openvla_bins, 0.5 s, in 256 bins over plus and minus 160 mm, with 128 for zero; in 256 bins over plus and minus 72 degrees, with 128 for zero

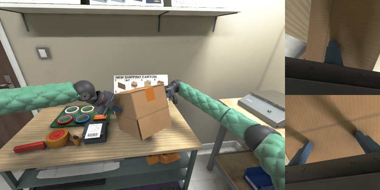R 70 28 783, -77 43 -47, 51 -3 -86, 108. L -121 81 676, 58 47 66, 41 -87 26, 0. Base. Camera 573, 0 -90 -44

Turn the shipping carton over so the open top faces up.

127 124 125 85 141 109 251 128 123 124 128 128 128 0 128 128 128
